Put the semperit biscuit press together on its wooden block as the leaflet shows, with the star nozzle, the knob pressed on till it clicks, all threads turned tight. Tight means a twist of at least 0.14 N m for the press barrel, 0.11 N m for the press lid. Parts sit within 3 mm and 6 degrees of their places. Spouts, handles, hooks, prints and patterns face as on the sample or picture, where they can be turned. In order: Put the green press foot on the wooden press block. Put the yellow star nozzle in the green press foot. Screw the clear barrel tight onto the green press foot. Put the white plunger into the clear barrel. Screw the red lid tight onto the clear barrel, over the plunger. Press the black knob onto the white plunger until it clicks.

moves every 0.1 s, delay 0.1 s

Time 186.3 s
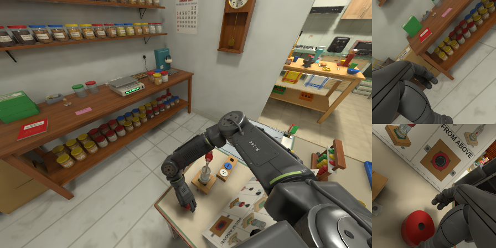C540 R499662302500600500558500418072t513497605i520581605m505581605r492534556l482533550e540573325 L357593263500600500569500428056t513495605i520427605m505426605r492466555l482467550e382564172

R502521499
R501517500
R501511500
hold
hold
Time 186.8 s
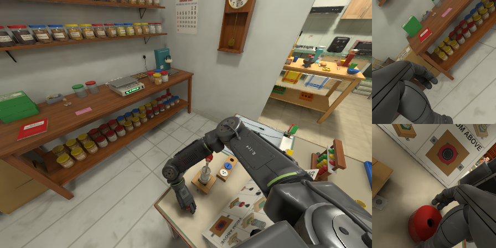C540 R499668302500600500558500419072t513497605i520581605m505581605r492534556l482533550e539577324 L357593263500600500569500428056t513495605i520427605m505426605r492466555l482467550e382564172

hold
hold
Rt500504499i499493500m500495500
Rt500504499
Rt499504500i500493500m500495500
Rt499506500i500493500m500495500
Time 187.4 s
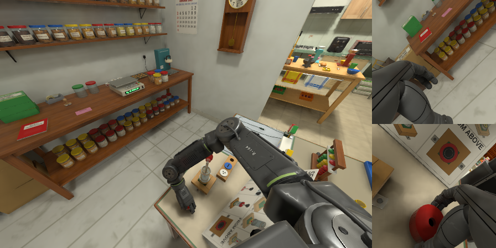C540 R499669302500600500558500418061t513501604i520574605m505576605r492534556l482533550e539577324 L357593263500600500569500428056t513495605i520427605m505426605r492466555l482467550e382564172

Rt500506500i500494500m500495500
Rt500505500i500494500m500495500
Rt500500501i500499500m500495500
Rt500499500m500495500
Rm500495500
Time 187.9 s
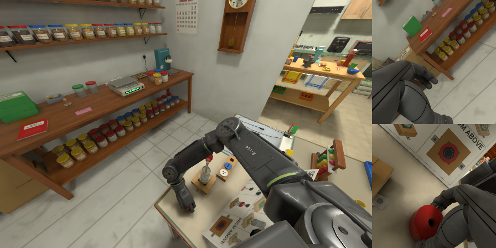C540 R499669302500600500558500418055t512503604i520570605m505569605r492534556l482533550e539577324 L357593263500600500569500428056t513495605i520427605m505426605r492466555l482467550e382564172

Rt500506500i500497500m500499500
Rt501518500i499492500m500495499r500500498l500500498
Rt502528497i499487499m500490498
Rt502528496i499486498m500488497r500500497
Rt502528496i499484498m500486497l501500498
R501494499r500500498
R501484499r500500498l501500498
